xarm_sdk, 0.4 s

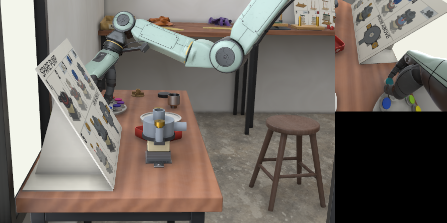R 672 -28 52, 1 0 -100, 59 81 0, 10, tips 20 35 148, 21 75 150, 9 54 76, -13 52 67. Base. Camera 331 1424 466, 9 -96 -28, -100 -10 2
arm.set_servo_cartesian([671.8, -28.5, 51.5, 179.9, 0.4, 143.8])
arm.set_gripper_position(73)
arm.move_thumb(19.7, 35.3, 148.4)
arm.move_index(21.1, 74.8, 150.1)
arm.move_middle(8.5, 53.8, 76.0)
arm.move_ring(-13.3, 52.2, 67.1)
base.move(0.0, 0.0, 0.0)

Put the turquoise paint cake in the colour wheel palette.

arm.set_servo_cartesian([683.8, -46.2, 53.5, 180.0, 0.0, 159.9])
arm.set_gripper_position(0)
arm.move_thumb(21.2, 47.0, 145.5)
arm.move_index(22.8, 63.1, 146.8)
arm.move_middle(8.5, 53.3, 76.2)
arm.move_ring(-13.3, 52.3, 67.2)
base.move(0.2, 0.0, 0.0)
